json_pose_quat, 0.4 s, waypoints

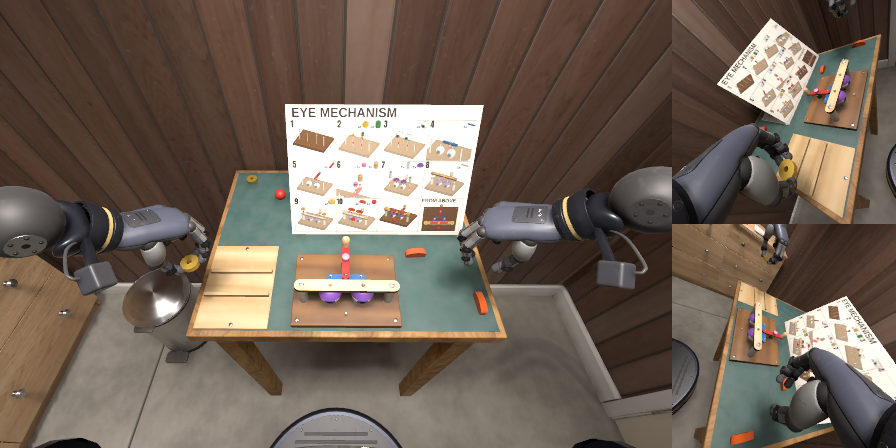R 388 -249 1034, 0 0 -100, 49 87 0, 29, tips 15 25 125, 24 68 125, 6 69 125, -10 40 66, -22 39 59. L 385 247 1036, 0 0 -100, -76 65 0, 22, tips 14 -27 124, 24 -65 125, 6 -64 126, -10 -43 56, -22 -42 51. Base. Head 0 52. Camera 125 0 1473, 61 0 -79, 0 -100 0
{"right": {"position": [0.388, -0.249, 1.034], "rotation": [0.001, 0.256, 0.967, 0.002], "gripper": 0.029, "thumb": [0.015, 0.025, 0.125], "index": [0.024, 0.068, 0.125], "middle": [0.006, 0.069, 0.125], "ring": [-0.010, 0.040, 0.066], "little": [-0.022, 0.039, 0.059]}, "left": {"position": [0.385, 0.247, 1.036], "rotation": [0.001, 0.420, -0.908, 0.000], "gripper": 0.022, "thumb": [0.014, -0.027, 0.124], "index": [0.024, -0.065, 0.125], "middle": [0.006, -0.064, 0.126], "ring": [-0.010, -0.043, 0.056], "little": [-0.022, -0.042, 0.051]}, "base": [0.000, 0.000, 0.000], "head": [0.001, 0.909]}

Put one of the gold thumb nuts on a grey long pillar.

{"right": {"gripper": 0.028, "thumb": [0.015, 0.024, 0.125], "ring": [-0.010, 0.040, 0.065], "little": [-0.021, 0.039, 0.059]}, "left": {"position": [0.388, 0.086, 1.018], "rotation": [0.002, 0.458, -0.889, -0.001], "gripper": 0.007, "thumb": [0.015, -0.041, 0.120], "index": [0.023, -0.058, 0.123], "middle": [0.006, -0.057, 0.123], "ring": [-0.011, -0.043, 0.055], "little": [-0.021, -0.041, 0.051]}, "head": [0.000, 0.907]}
